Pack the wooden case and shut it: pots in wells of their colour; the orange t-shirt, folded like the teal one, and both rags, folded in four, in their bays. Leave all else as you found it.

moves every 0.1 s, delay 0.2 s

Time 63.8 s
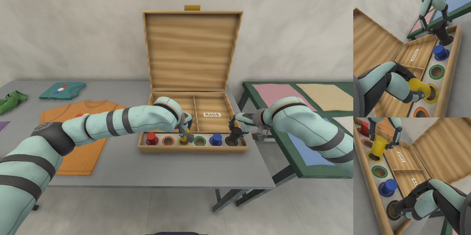C546 R560604329500600500457500590031t513516604i517559606m504560605e624579260 L511604328502600502451503413030t514485604i517443605m503443605e425571295 E500535

R499503499 L499503498
R499503498 L499503499t500478495
R499502498 L499503499
R499502499 L499503498
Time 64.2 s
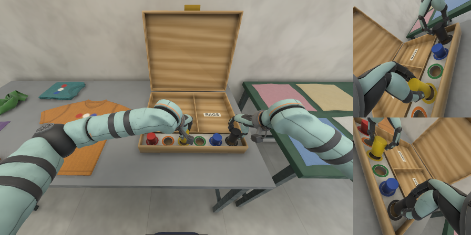C546 R560606329499600500457500590031t513516604i517559606m504560605e624580260 L511606328502600502451503413030t514485604i517443605m503443605e425572294 E500535

R499502499 L499502498
R499502499 L499502499
R499502499 L499503499
R499502499 L499503499
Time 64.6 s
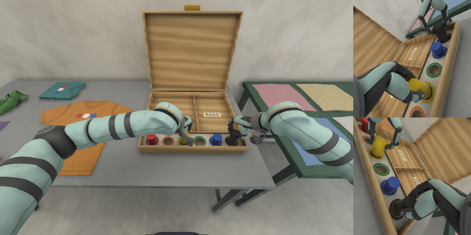C546 R560608329500600500457500590031t513516604i517559606m504560605e624581259 L511608328502600502451503413030t514485605i517443605m503443605e425574294 E500535

R499502499 L499502499
R499503499 L499502499
R499503499 L499502499t499478495
R499503500t501519496i500489497 L499502499
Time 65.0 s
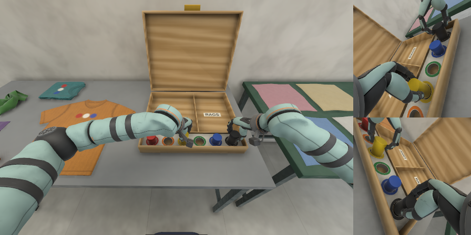C546 R560609329500600500457500590031t513516605i517559606m504560605e624582259 L511610328502600502451503413030t514485605i517443605m503443605e425575294 E500535

R500502499t501517496i500490497m500495499 L499502499
R500502499 L499502499
R499502499 L499502499
R499502499 L499503499
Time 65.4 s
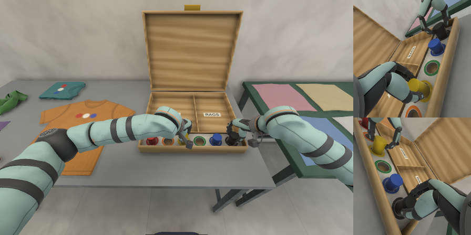C546 R560612329500600500457500590031t512516604i518558605m504560605e623583258 L511612328502600502451503413030t512485604i517443605m503442605e425576293 E500535

R499502499 L499503499
R499502499 L499502499
R499502499 L500502499
R499501499 L500502499
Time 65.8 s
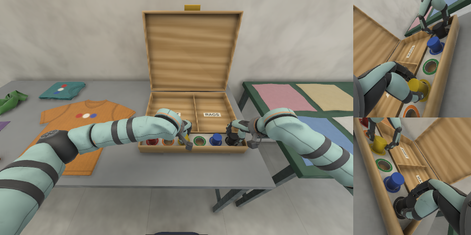C546 R560613329500600500457500590031t513516604i518559605m504560605e623584258 L511613328502600502451503413030t512485604i517443605m503442605e425577293 E500535

R499501499t501517496i499489497 L499502499
R499499500t501520495i499487496m501493498 L499499500
Rt502521495
L499499499t502477495i500511497
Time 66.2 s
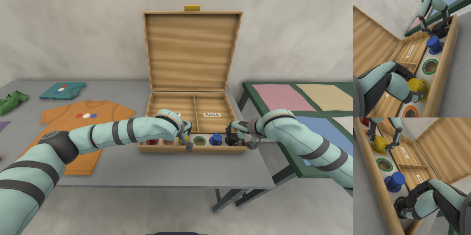C546 R560614329500600500457500590030t512516604i517559605m504560605e623585258 L511614329502600502451503413030t512485604i517443605m503442605e425578293 E500535

Rt502522494m500493498
hold
hold
Rt502520495i500488497m500494498 Lt501480495i500510497m501509497
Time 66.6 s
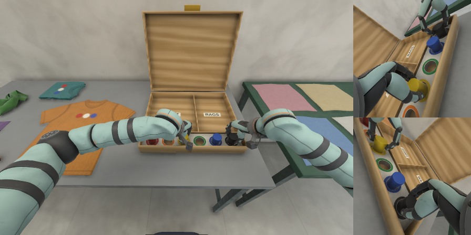C546 R560614329500600500457500590030t513516604i517558605m504560605e623585258 L511614329502600502451503413030t513485605i518443605m503442605e425578293 E500535

Rt501509499i500495499m500497499 Lt500491499i500505499m500504499
Rt500499500i500501500m501500500 Lt500501500i499500500m499500500
Rt500499500m500501500 Lt500501500i499499500m500499500
Rt500499500i500502500m500502500 Lt500501500i500498500m500498500
Rt500499500i500502500m500503500 Lt500502500i500498500m500498500
